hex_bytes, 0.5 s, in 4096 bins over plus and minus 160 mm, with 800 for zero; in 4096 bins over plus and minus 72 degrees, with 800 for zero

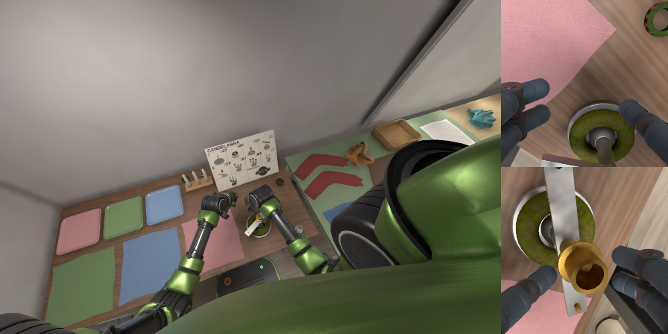R 44 892 275, 23 95 -21, 71 -31 -63, 44, tips 0 -31 145, 12 30 147, -12 30 146. L -105 905 311, 0 100 0, 54 0 84, 55, tips 0 37 145, 12 -36 146, -12 -35 146. Base. Head -20 58. Camera 1073, 0 85 53, 100 0 0

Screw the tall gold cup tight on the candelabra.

7EA8018077FC8DB563A628008008008008008008008008008008008008008008008F4800800800800800800800800800800800800800800
